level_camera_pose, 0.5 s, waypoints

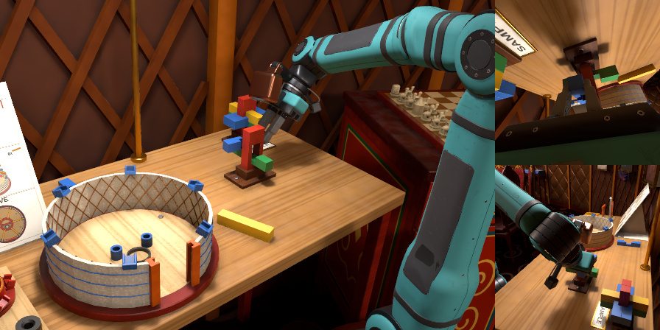R 71 518 1111, -50 78 -36, 58 0 -82, 23. Camera 611, 3 48 88, 100 -7 0
R518630528450578464558500418023

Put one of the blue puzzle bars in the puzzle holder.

R519630526454579459566500425000
